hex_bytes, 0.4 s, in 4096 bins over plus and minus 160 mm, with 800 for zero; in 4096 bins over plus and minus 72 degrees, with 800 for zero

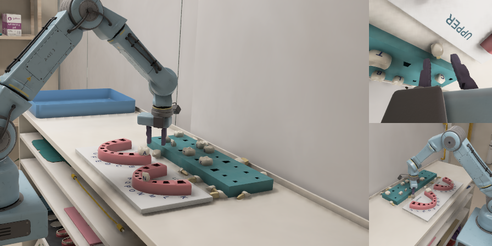R -50 413 1451, 2 100 9, -97 0 26, 37. Base. Camera 471, 1 23 97, 100 -6 0

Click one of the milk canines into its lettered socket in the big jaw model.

80780B88C800800800884800800800
